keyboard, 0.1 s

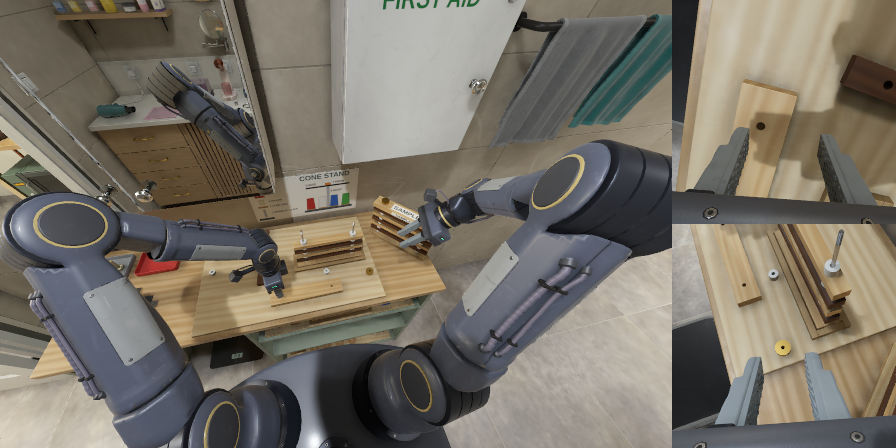R 198 528 394, -64 77 4, 6 0 100, 32. L -188 679 316, 0 100 0, -38 0 92, 54. Base. Camera 744, 0 76 65, 100 0 0

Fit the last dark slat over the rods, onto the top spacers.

R> d1 s1 L> a5 r2 w4 q4 x14
